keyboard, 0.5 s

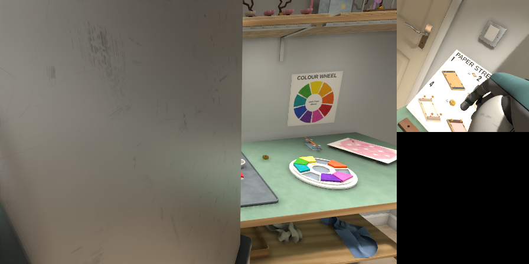R -449 160 605, -30 94 14, -31 -24 92, 35, tips 15 12 125, 15 81 125, 7 44 74. Base. Camera 406, -2 31 95, 100 6 0

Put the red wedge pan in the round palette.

> d1 x1 B 0 0 -16.2
